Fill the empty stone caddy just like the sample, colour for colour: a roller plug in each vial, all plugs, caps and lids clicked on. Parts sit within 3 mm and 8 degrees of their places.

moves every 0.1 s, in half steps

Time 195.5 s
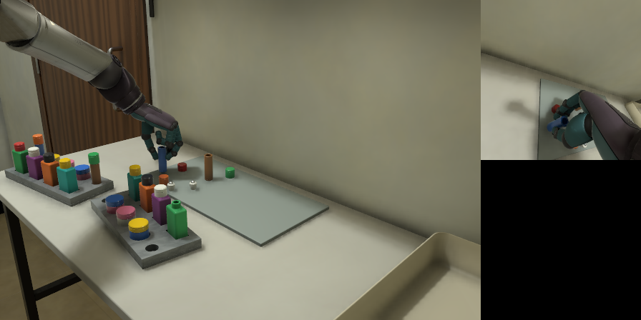C521 R454591496500600500597500526012t515532624i524557626m507560625r490540559l479540554e403501409

R505398473501512496500
R510386448501516494500r500501498l500501499
R516390419501518492500
R521412393499520492500
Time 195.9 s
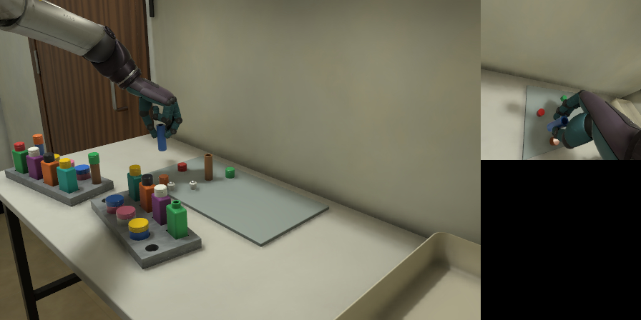C521 R455577492503600501598497519012t515532624i524557626m507560625r490541557l479540552e401495401

R523436374499520492500r499501499l500501499
R525460362499520492500
R523478356501520492500
R518488353501520492500r500502499
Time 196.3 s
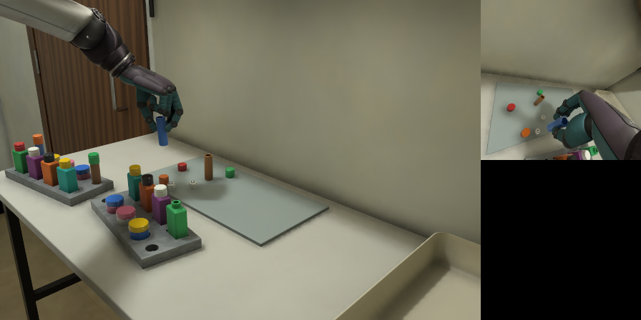C521 R459566469508600500599492507012t515532624i524557626m507560625r490541556l478542551e398486386

R516494351499520490500
R512498351499520492500
R510500352499520492500
R506506352499520492500
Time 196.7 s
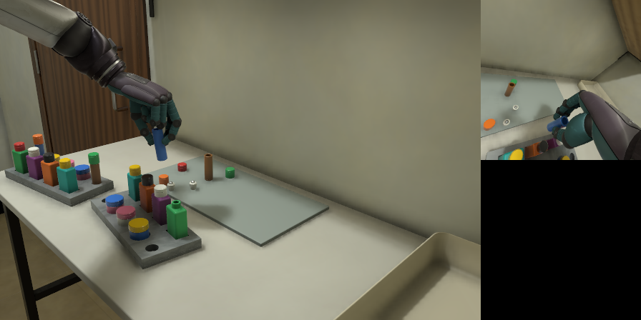C521 R462566445513599500599487496012t515532624i524557626m507560625r490543556l478542551e397480369

R502512353499520492500
R500526355499520492500
R497544361499520492500
R495568380499518492500
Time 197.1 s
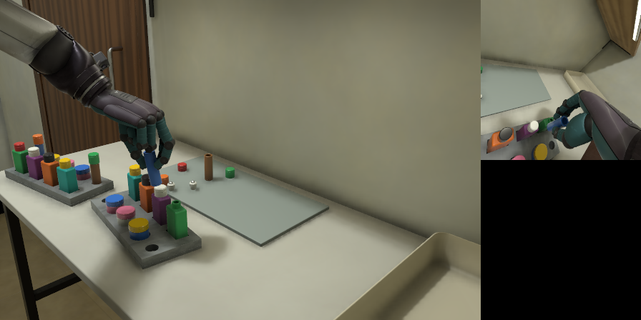C521 R462569422517598498597483485012t515532624i524557626m507560625r490543556l478542551e397478353

R495590406499518492500
R496596438499516492500
R498588466
R498564484500506498500
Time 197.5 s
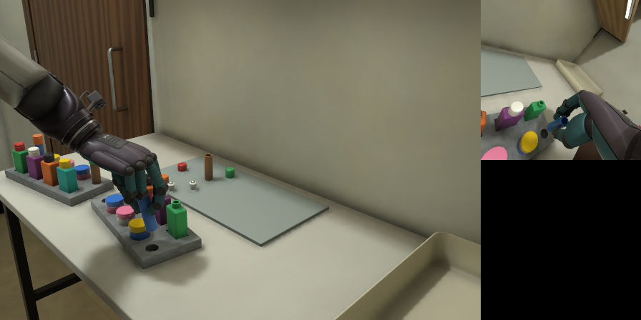C521 R462583409522598496595478476012t515532624i524557626m507560625r490543556l478542551e397479357

R499536494
hold
hold
hold
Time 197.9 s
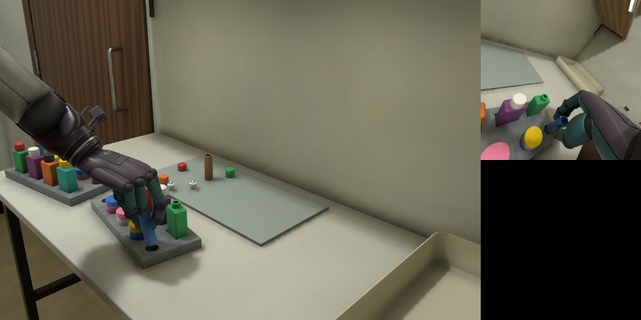C521 R462588409521598496594478475012t515532624i524557626m507560625r490543556l478542551e397479361

hold
R500508498
R500514498
R498516498
R496510500
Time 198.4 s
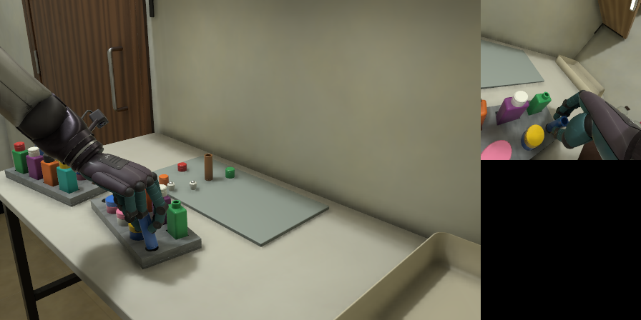C521 R462590409521598496594478475012t515532624i524557626m507560625r490543556l478542551e397479363

R498506498503500506500
R504504498503500512500
R511506495507500521500t503514496
R515510494507500527500
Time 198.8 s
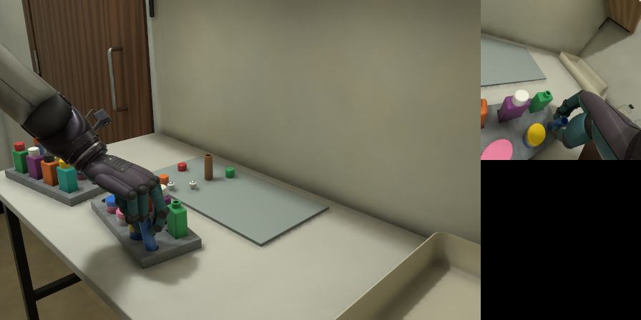C521 R462591409514599498596486475012t516532624i524557626m507560625r490543556l478542551e397479363

R515514494508500529500
R515514494507500523500
R510510497
R506506497503500508500
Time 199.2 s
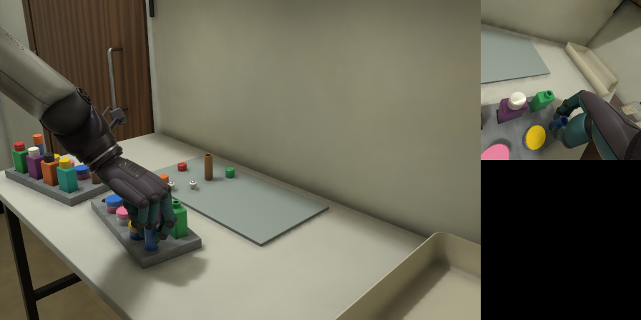C521 R464594409502600501597498475012t516532624i524557626m507560625r490543556l478542551e398479362

hold
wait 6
R500502498
hold
Rt500514496
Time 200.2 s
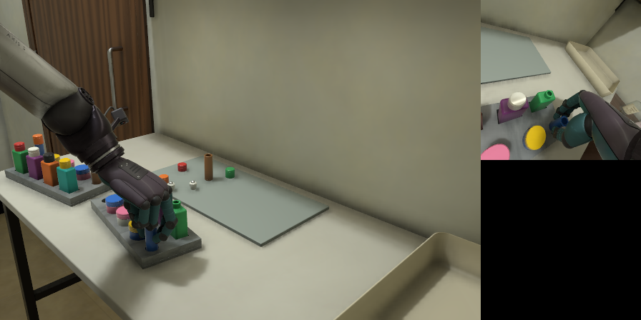C521 R464594409501600502597499475012t516532624i524557626m507559625r490543556l478542551e399479363

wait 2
R500500498t500507498i499496499m500497499
R500498498t501500500i500500501m500499500
R500496498t500498500i500502500m500502500
R500490498t500496500i500504499m500504500
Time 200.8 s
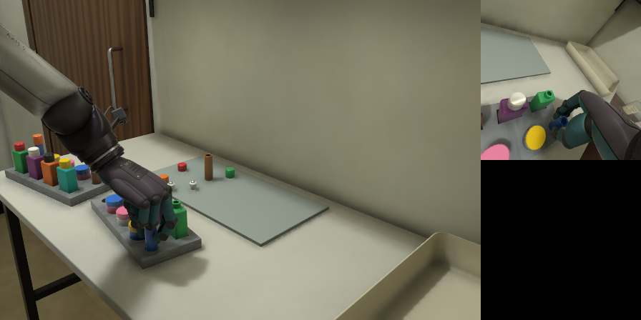C521 R464594409501600502597500475015t516530624i524559627m507560625r490543556l478542551e399479362

R500470500500498500500t500490500i500512500m500511500r500499502l500499501
R501442506500496500500t499490500i500514499m500511500r500496503l501497503
R503416528500492500500t499495500i500510499r500499505l501498505
R507402556500488500500i499504499r500499504l500499503
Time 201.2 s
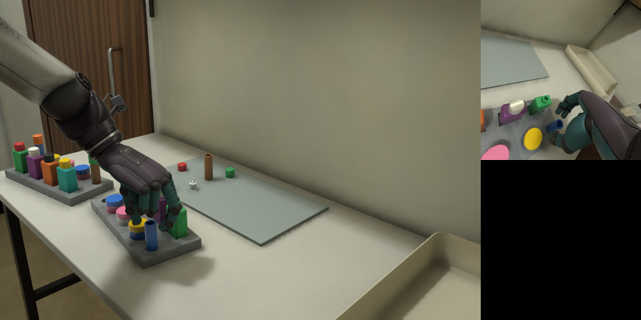C521 R464586410501600501597499476036t515521624i524572625m507572625r490540559l479539554e398479356

R511410589500486500500r500501505l500500502
R512428613500484500500l500501503
R512454632500484500500i500499500r500501503
R511472640500482500500r500500502l500500502
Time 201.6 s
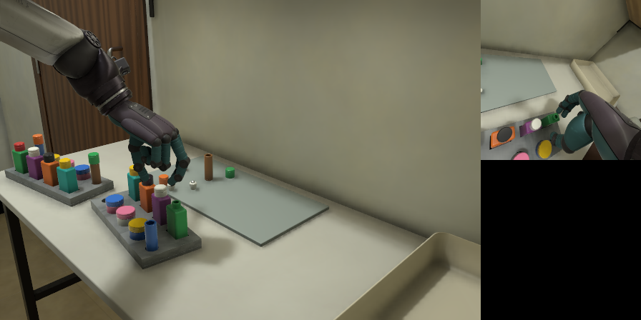C521 R465574426501600501599499484037t515521624i523573625m507573625r490541564l478540558e398479360

R510486644500484500500l500500501
R508494646500482500500r500499501
R506498646500484500500r500499501l501500501
R502500645500482500500
